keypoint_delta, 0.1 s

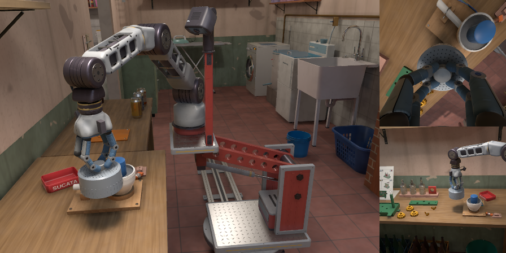R -261 383 755, 0 100 1, 70 -1 72, 12, tips 19 -14 145, 18 14 145, -18 13 145, -18 -14 145. Camera 577, -1 35 94, 100 3 0

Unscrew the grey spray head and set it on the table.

R497557479507500506492500487t498518491i502473486m502476488r502525488
